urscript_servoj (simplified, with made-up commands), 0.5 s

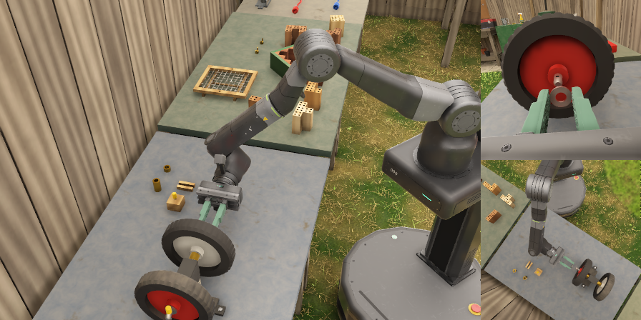R joints 28 71 57 99 71 51, 765 -126 124, 74 66 -8, 67 -75 0, 26. Torso joints 485. Camera 1122 668 1086, -38 -65 -66, -85 52 -3
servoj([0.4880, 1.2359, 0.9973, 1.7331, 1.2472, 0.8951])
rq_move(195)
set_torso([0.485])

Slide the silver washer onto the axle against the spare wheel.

servoj([0.4742, 1.2644, 0.9840, 1.8043, 1.2841, 0.8595])
rq_move(255)
